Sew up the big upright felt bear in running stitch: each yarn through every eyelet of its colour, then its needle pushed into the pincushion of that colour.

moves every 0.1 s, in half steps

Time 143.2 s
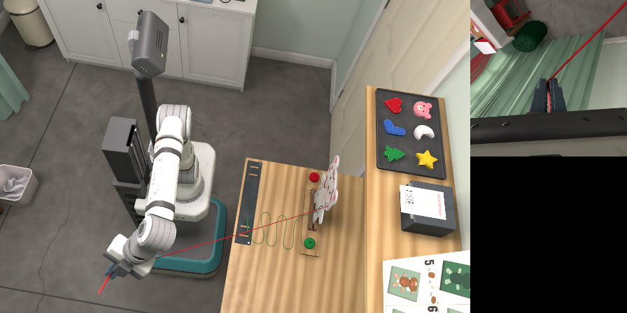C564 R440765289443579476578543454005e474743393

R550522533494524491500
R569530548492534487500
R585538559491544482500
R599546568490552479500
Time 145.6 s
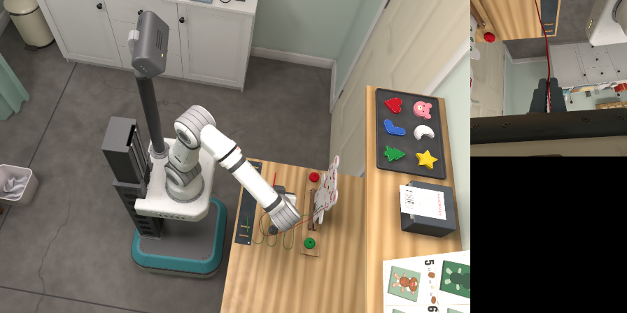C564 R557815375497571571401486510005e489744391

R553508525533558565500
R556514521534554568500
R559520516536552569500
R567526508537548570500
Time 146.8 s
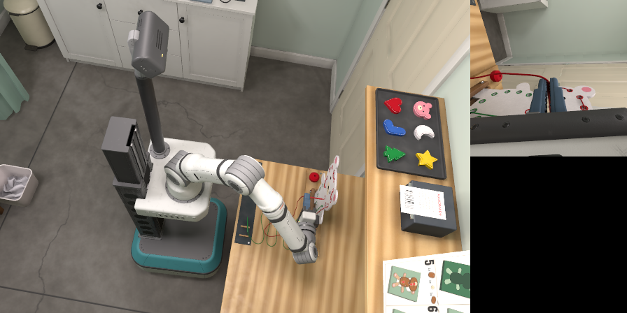C564 R592840378515517597502401517005e527767363

R511560498
R508546498
R506530499
R502514501
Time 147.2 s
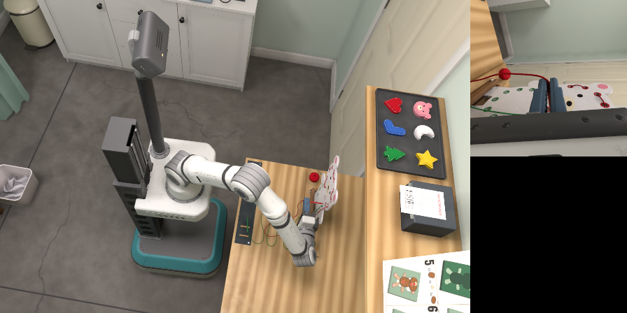C564 R594848378515517597502401517005e531772360

hold
hold
hold
hold
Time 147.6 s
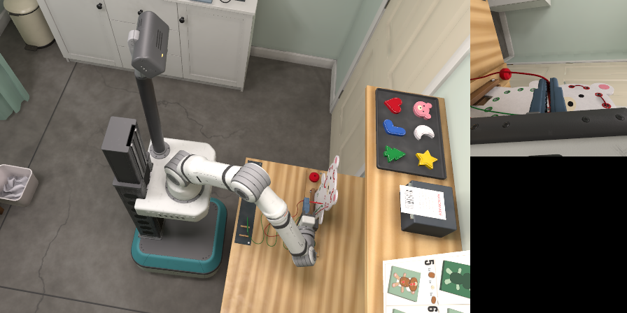C564 R594848378515517597502401517005e532773360

hold
hold
hold
hold
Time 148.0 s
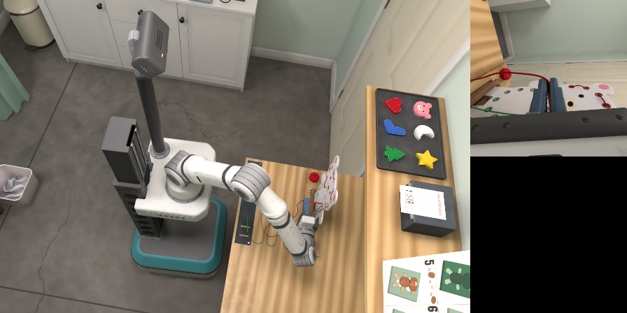C564 R594848378515517597502401517005e532773360

hold
hold
hold
hold
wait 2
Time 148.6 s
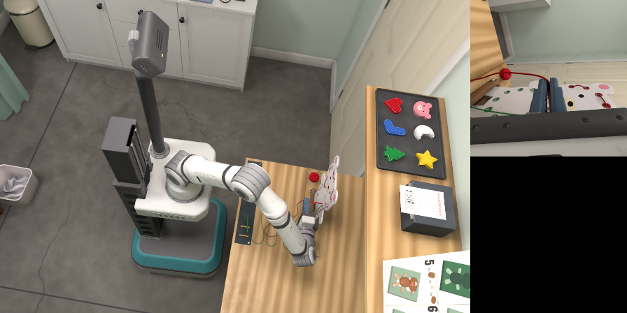C564 R594848378515517597502401517005e532773360

hold
R508500498499502502500
R517500497499504502500
R525500495
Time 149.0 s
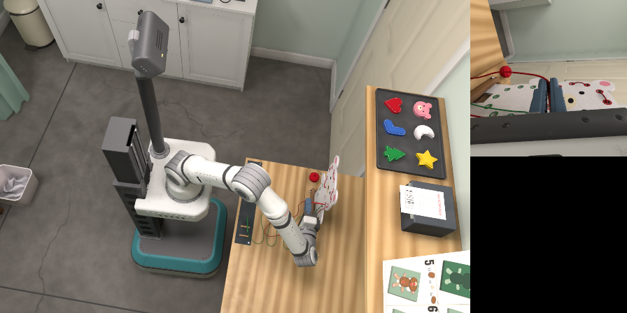C564 R596848378516518597503402517005e532773360

R531500494
R535498494
R534498496
R534500496
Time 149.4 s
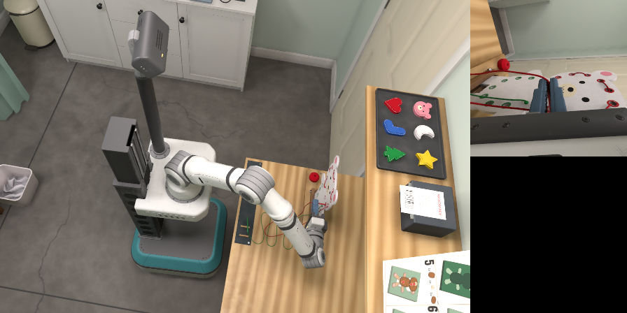C564 R603848377516518597503402517005e535776360

R532500495
R528500494
R521498497500502500515
R513498499
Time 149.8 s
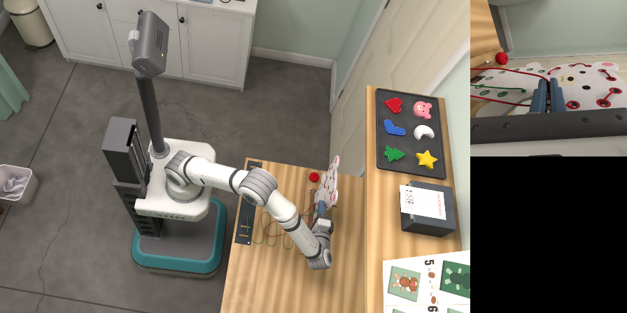C564 R608848376516518597504402517005e538779359

hold
hold
hold
hold
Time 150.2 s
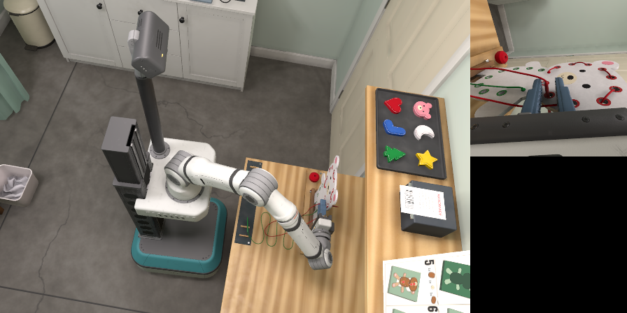C564 R609848376517518597504402517020e538779359

hold
hold
hold
hold
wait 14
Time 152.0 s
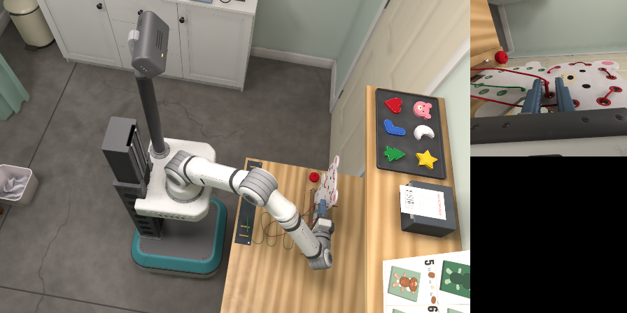C564 R609848376517518597504402517020e538779359

hold
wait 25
R498500499
R497498491
R497496479
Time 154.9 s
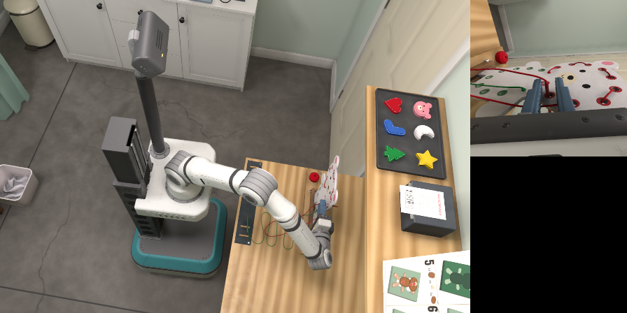C564 R608848375517518597504402517020e538779359

R494494462
R491492453500500500511
R482492455503496499500
R479496467503494499500
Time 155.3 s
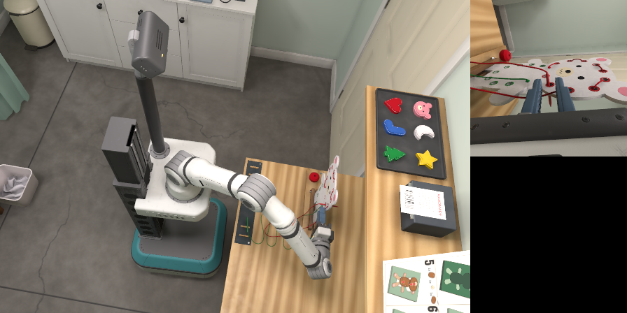C564 R606847367516517597503401517023e537781355

R486500478503496499500
R497504486501500498500
R519506489498506499500
R544506488496512499500
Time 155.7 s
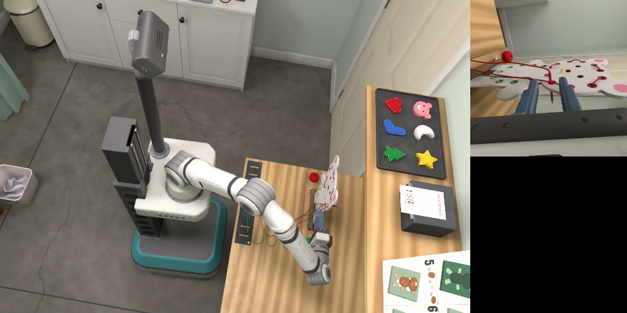C564 R606848363516517597503401516031e537783352

R553504492496514499500
R552504498497510501500
R537498517499498502500
R522496532502488501500
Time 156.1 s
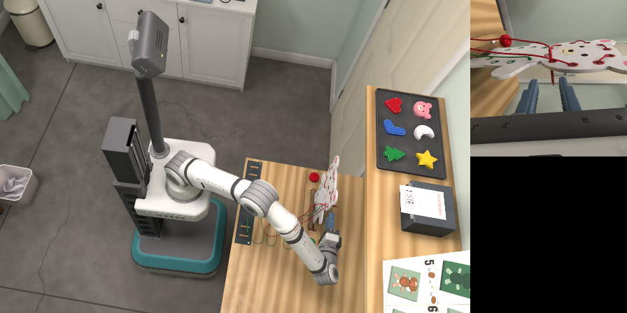C564 R616848363521519596504402518031e541787353

R510496535502488501500
R504498527502492501500
R501498513
R499500504
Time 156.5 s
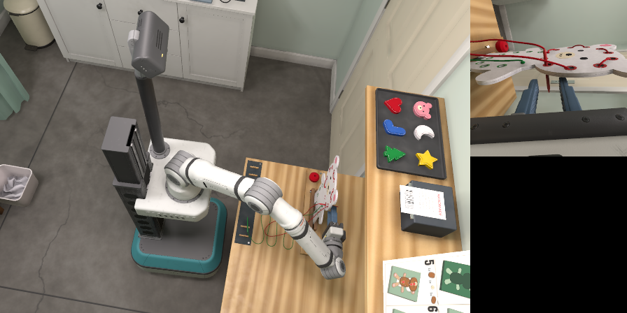C564 R618848369514518597503402518031e543788355

hold
hold
hold
hold
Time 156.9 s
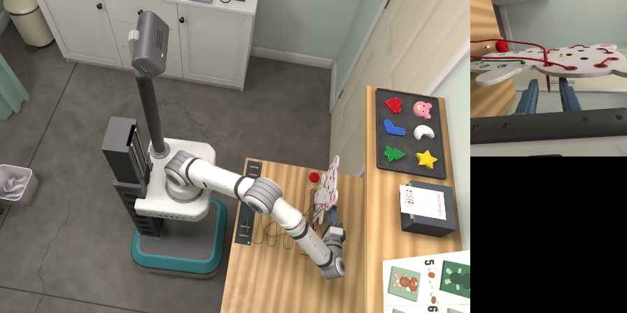C564 R617848369515518597504402517031e543788355

hold
hold
hold
hold
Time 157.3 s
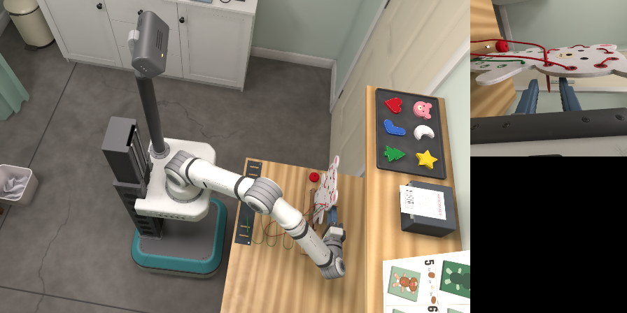C564 R617848369515518597504402517031e543788355

hold
hold
hold
hold
R501500506
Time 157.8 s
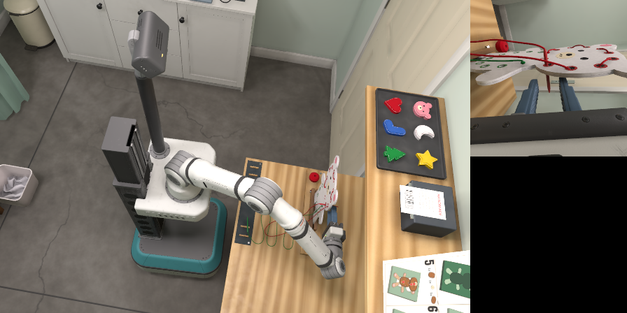C564 R617848369515518597504402517031e543788355

R501502513501500498500
R500504522
R499504526500500500497
R500504522500500500500
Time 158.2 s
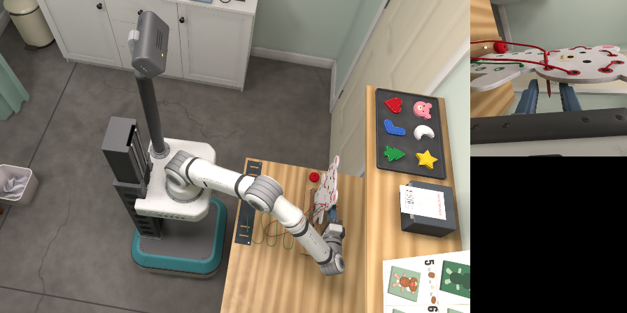C564 R618849372515517597503402517031e544787357

R501504517
R502502508500500500497
hold
R500498500500500500497
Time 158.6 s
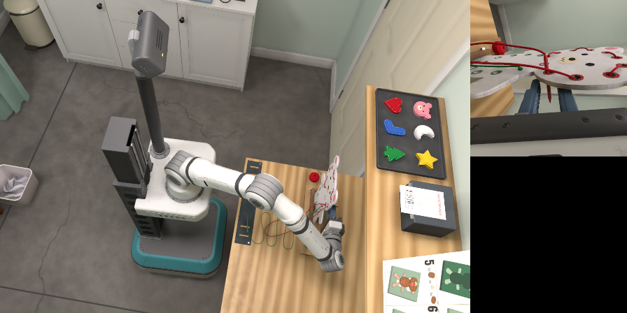C564 R618849375515517597503402517025e544786358

hold
R500500500500500500497
hold
R498500499500500500497
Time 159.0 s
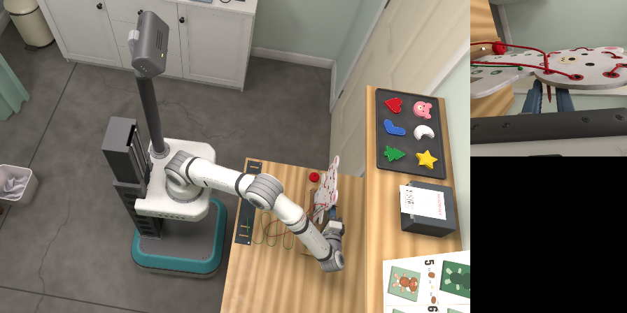C564 R618849375515517597503402517019e544786358

hold
R499498502500500500497
hold
R500500500500500500497
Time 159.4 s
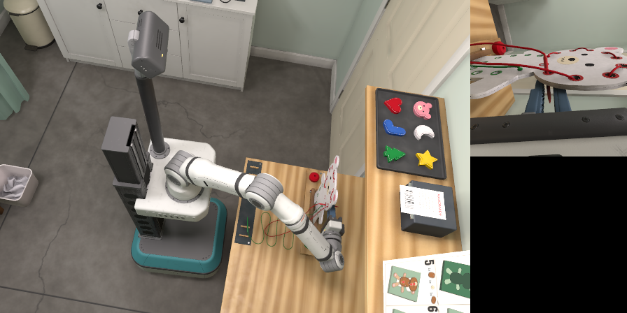C564 R618849375515517597503402517013e544786358

hold
R498500499500500500497
hold
hold
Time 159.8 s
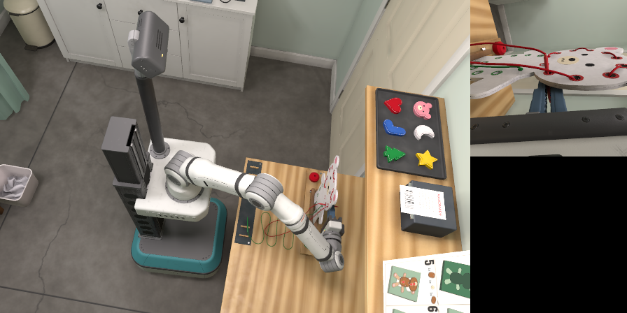C564 R618849375515517597503402517005e544786358

R503500499
R511500498
R523500498
R539500495
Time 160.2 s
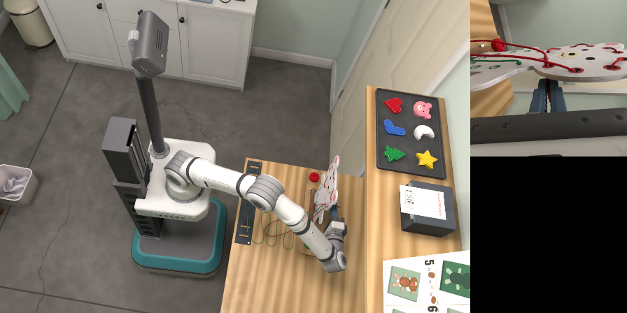C564 R621849374514517597503402517005e545788358

R549498494
R546490499
R531482508
R507478514501502498500
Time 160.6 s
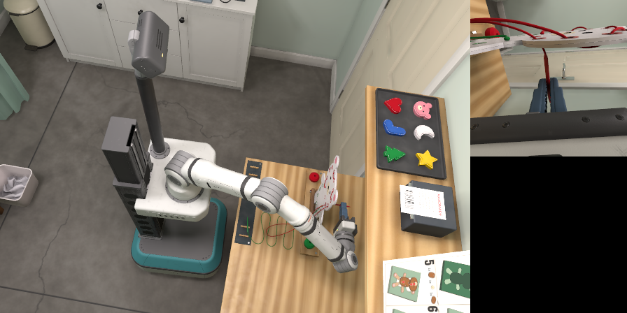C564 R629847375514517597503402517005e549793358

R488482514
R472488510
R464496507
R461500505
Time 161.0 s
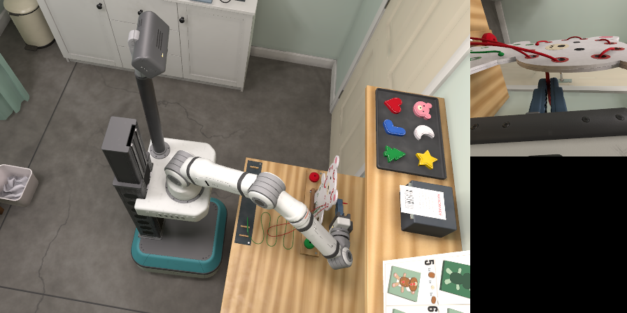C564 R624845377516517597503401517005e546788360

R461500505500498500508
R465498506
R473498504
hold
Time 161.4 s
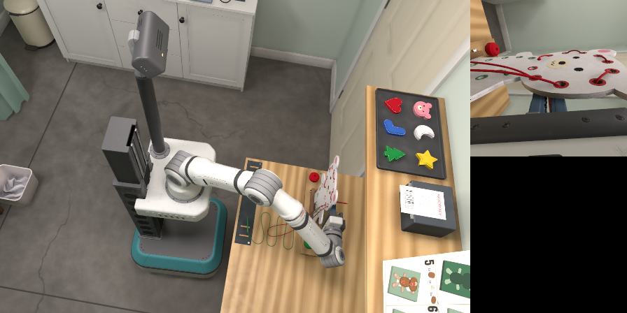C564 R617845378515517597502401517006e543783360

hold
R497500501
hold
hold
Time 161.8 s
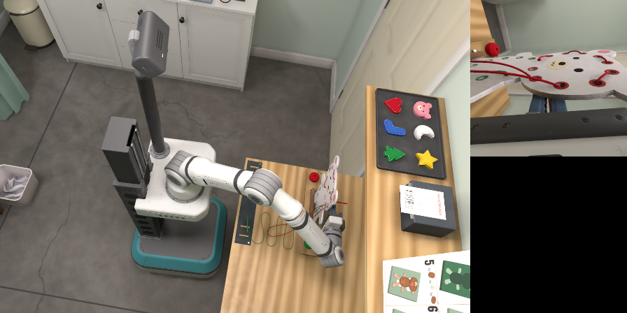C564 R617845378515517597502401517005e542783361

hold
hold
hold
hold
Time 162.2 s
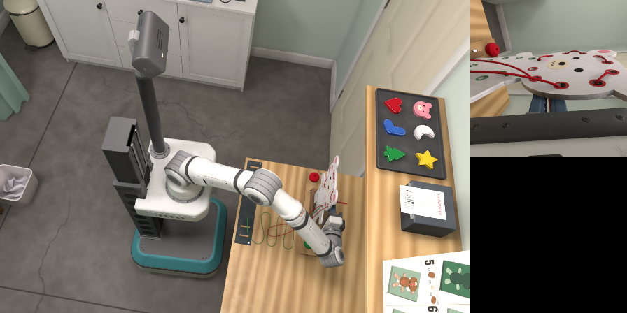C564 R617845378515517597502401517005e542783361

hold
hold
hold
hold
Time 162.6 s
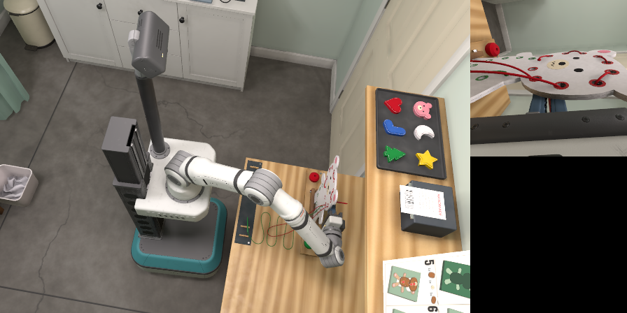C564 R617845378515517597502401517005e542783361

hold
R507498497498498499490
R517492497499498494500
R528476494497496479500
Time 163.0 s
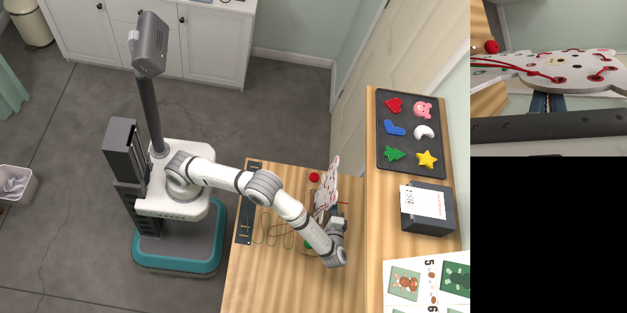C564 R620844377514517597499402517005e543784360

R533458493494492462500
R534436492492488444500
R535422490491484431500
R534416489489484426500
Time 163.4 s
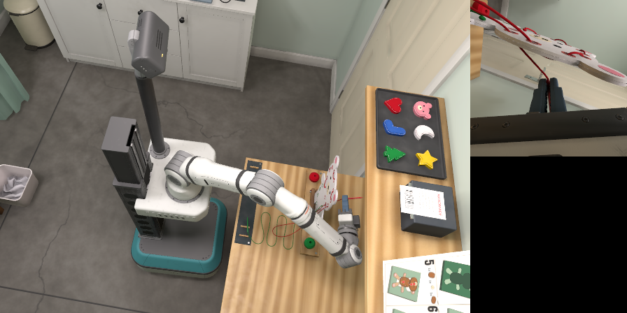C564 R627830375512518598457412522005e545785361

R531418489491484424500
R524424489490486421500
R519434489491490420500
R512442489493492421500
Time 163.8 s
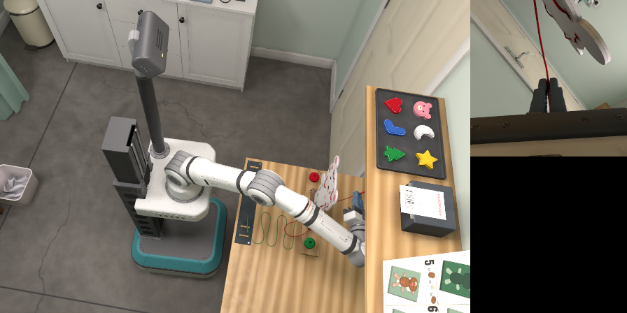C564 R632815373514518597415452521005e545786361

R508448488493494421500
R507462493493492421500
R508480498492486422500
R508510506491480424500
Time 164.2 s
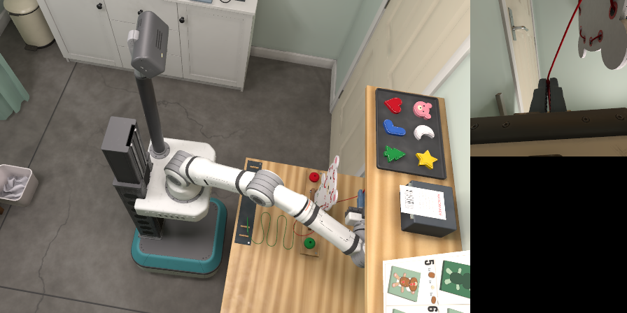C564 R634809372515516598401507514005e545785361

R509534511488476425500
R508550517485472425500
R508562520484470427500
R508574520486472428500
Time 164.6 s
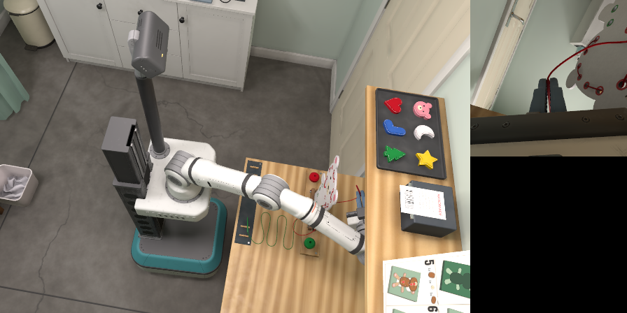C564 R635820375505520598418557492005e550793361

R504580519488474427500
R499582519493476431500
R498582521496480435500
R498584521498482438500
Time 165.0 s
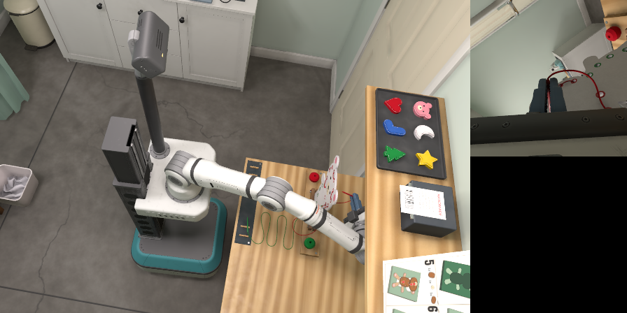C564 R636837380500523597457588479005e555799362

R497580519497482440500
R496572517497484447500
R493560514497488457500
R488536511499492473500
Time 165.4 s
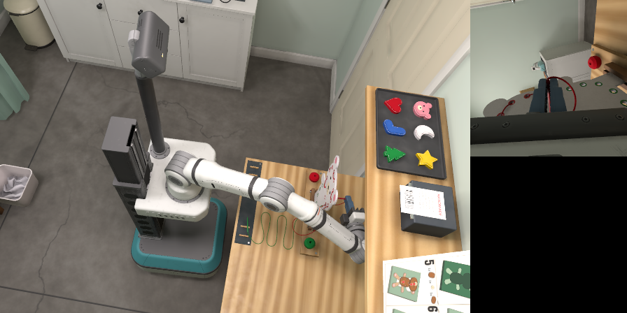C564 R635852383499525597492597475005e557803363

R483516508497496486500
R488504504499498494500
R494500501
hold
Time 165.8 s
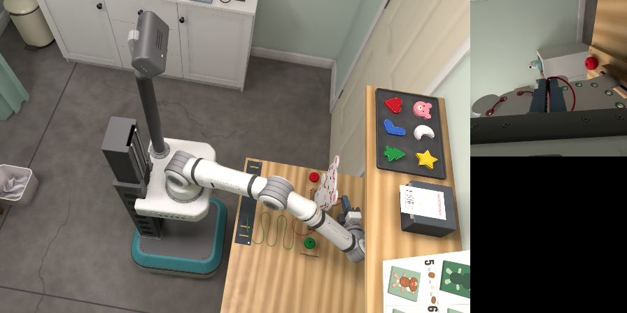C564 R633853384498525597497597474005e556801363

hold
hold
hold
R493500500
R484498502
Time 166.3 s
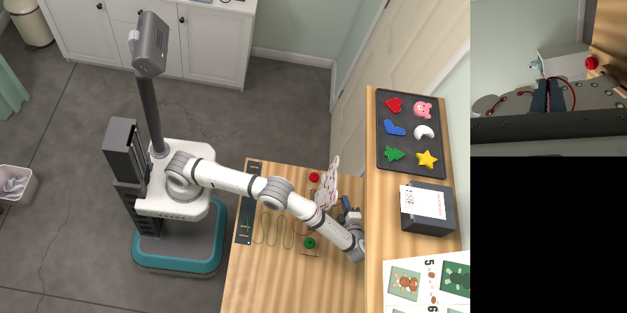C564 R632853384498525597496597475005e556801363

R476498501
R471498500
R468498501
R467498499
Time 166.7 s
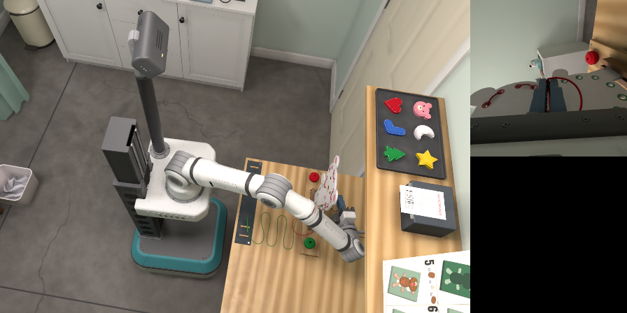C564 R627853384498525597496597475005e553795363

R467498499
R468498501
R473498501
R480498501500500500515
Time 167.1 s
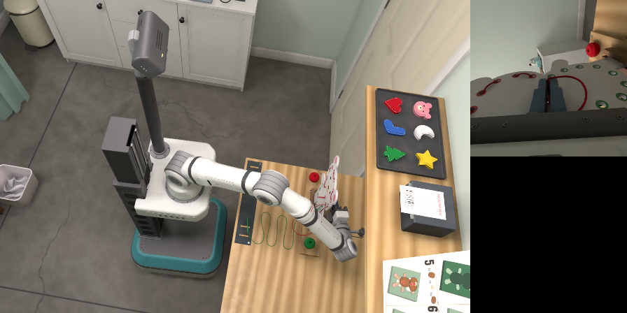C564 R620852384498525597496597475005e550790363

R488498499
R496500499
hold
hold
